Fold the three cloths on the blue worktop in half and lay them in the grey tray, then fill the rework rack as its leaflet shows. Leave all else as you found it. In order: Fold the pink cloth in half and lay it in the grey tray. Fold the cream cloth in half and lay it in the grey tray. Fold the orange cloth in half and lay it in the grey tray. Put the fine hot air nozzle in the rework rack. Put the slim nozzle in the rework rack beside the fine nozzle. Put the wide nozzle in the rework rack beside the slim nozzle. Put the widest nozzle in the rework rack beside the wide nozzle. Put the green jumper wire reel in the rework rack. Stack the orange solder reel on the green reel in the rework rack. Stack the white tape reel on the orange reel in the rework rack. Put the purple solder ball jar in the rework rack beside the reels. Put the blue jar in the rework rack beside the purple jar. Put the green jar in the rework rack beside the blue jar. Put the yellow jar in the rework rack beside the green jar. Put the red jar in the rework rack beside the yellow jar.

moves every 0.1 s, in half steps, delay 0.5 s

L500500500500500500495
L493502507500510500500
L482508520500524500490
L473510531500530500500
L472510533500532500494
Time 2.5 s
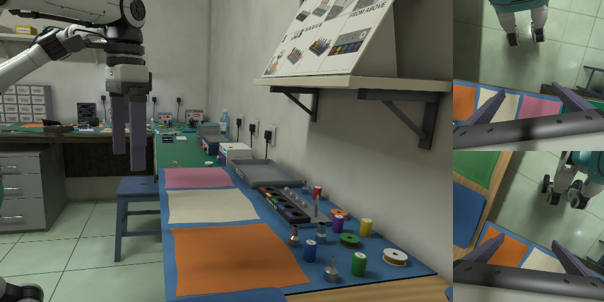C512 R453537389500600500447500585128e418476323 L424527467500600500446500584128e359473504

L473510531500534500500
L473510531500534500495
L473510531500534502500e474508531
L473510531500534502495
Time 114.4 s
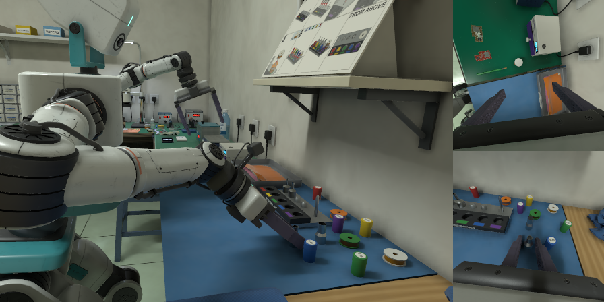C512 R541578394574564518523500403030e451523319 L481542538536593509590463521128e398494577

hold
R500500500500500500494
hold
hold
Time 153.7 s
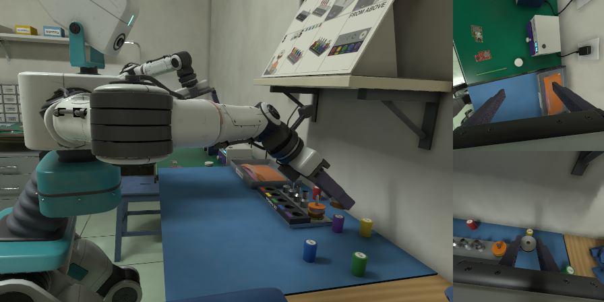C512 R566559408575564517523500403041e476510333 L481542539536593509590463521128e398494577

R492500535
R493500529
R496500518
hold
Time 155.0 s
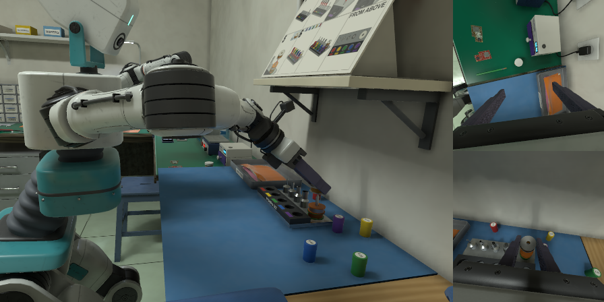C512 R561559425574564518523500403041e486506343 L481542539536593509590463521128e398494577

hold
hold
hold
R500510500
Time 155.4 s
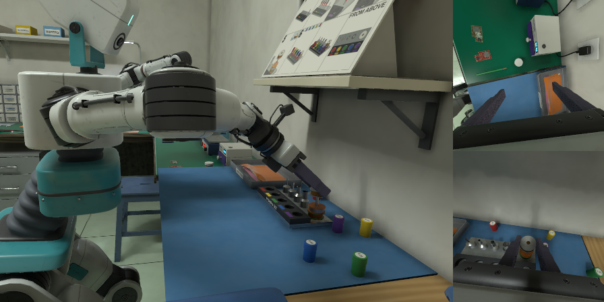C512 R561562425574564517523500403041e486507344 L481542539536593509590463521128e398494577

R500518500e502500502
R500520500e502500502
R500514500
R500514500
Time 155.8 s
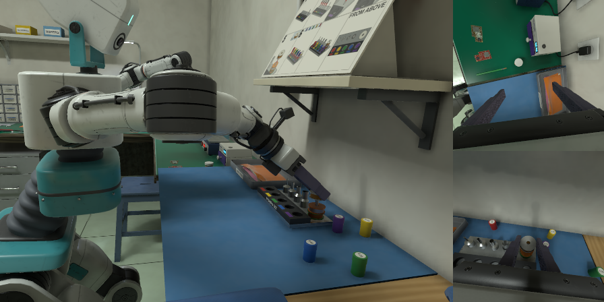C512 R561563425574564517523500403041e486507344 L481542539536593509590463521128e398494577

R500510500
R500506500
R500504500
R500504500
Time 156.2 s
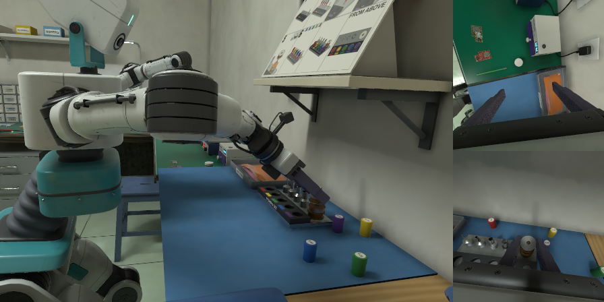C512 R561566425575564517523500403041e486508344 L481542539536593509590463521128e398494577

hold
hold
R500502500
R500500500500500500510
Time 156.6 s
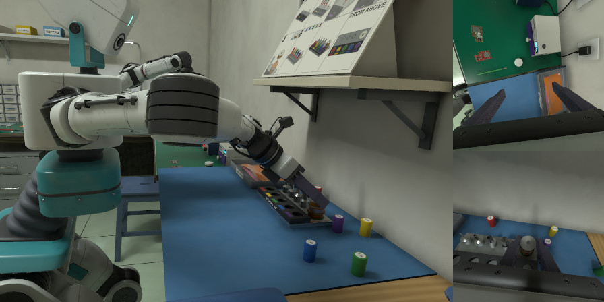C512 R561568425575564517523500403041e487508344 L481542539536593509590463521128e398494577

hold
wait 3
R496496498
R492492497
R484484496
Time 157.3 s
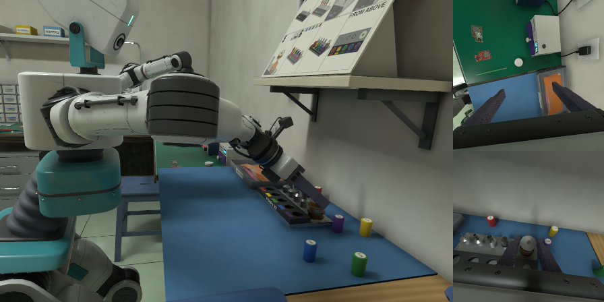C512 R561568425575564517523499403051e487508344 L481542539536593509590463521128e398494577

R479478494
R473472491
R471472493
R481482494
hold
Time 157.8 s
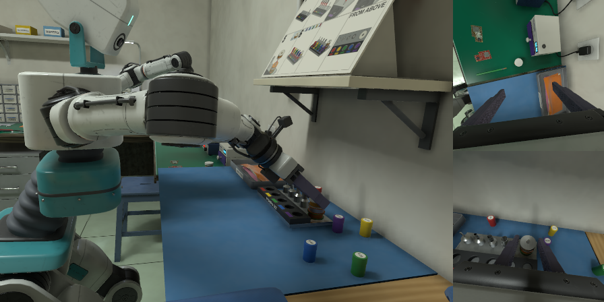C512 R560567425575564518523500403051e486508343 L481542539536593509590463521128e398494577

hold
hold
R509500477500500500494
R515500451
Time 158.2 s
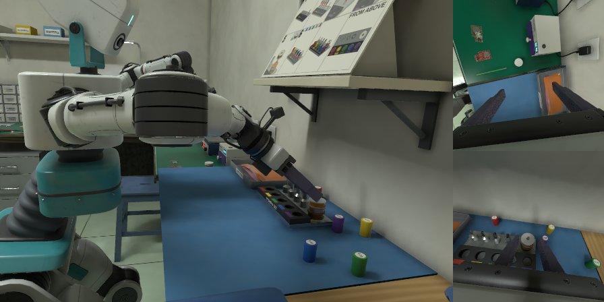C512 R554561423575564518523500403051e483508340 L481542539536593509590463521128e398494577

R518502446
R519502456
R518502468500500500494e480504482
R516506478e491498493
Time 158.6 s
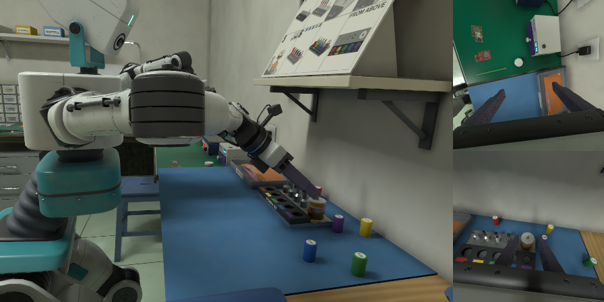C512 R555561421575564517523499403051e481508338 L481542539536593508590463521128e398494577

R523516492500500500494
R530528501
R534536506
R533538508
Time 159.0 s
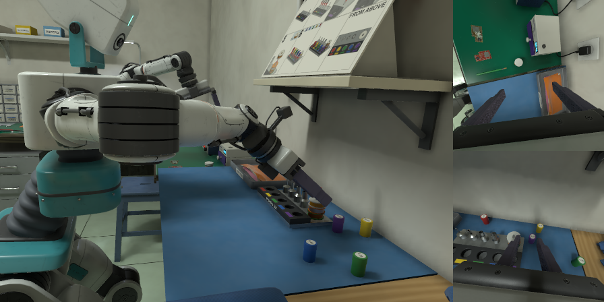C512 R558562411575564518523500403039e475511332 L481542539536593509590463521128e398494577

R527532507
R520522504
R512516501
R510514503
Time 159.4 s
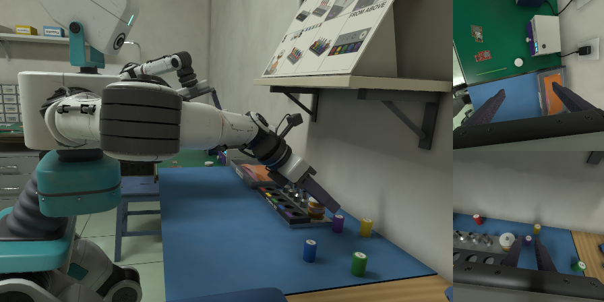C512 R565567411574564518523500403033e478511334 L481542539536593509590463521128e398494577

R508510503
R506508503
hold
hold
